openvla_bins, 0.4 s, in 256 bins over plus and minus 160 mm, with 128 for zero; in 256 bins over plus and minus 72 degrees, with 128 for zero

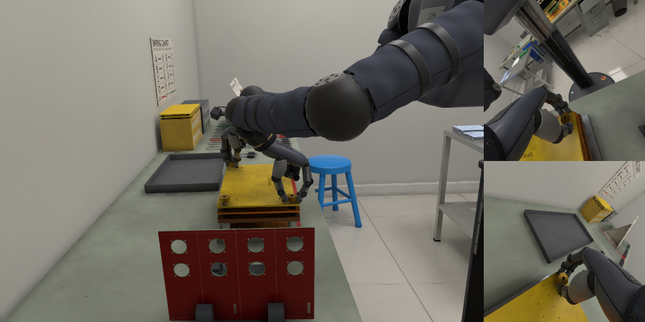R -27 5 1165, 5 96 28, -50 -22 84, 17, tips 14 31 124, 23 63 125, 6 62 124, -10 43 56, -22 42 51. L 114 79 889, 5 95 30, -98 9 -15, 17, tips 16 -30 124, 24 -61 125, 6 -63 125, -11 -43 56, -22 -42 51. Base. Camera 448, -5 -96 -29

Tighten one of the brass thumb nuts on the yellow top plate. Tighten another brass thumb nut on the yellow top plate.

128 128 127 130 176 142 59 124 109 134 130 137 130 128 135 131 128 128 128 128 128 128 128 128 128 130 177 143 61 130 142 132 129 120 130 128 118 131 128 128 128 128 128 128 128 128 128
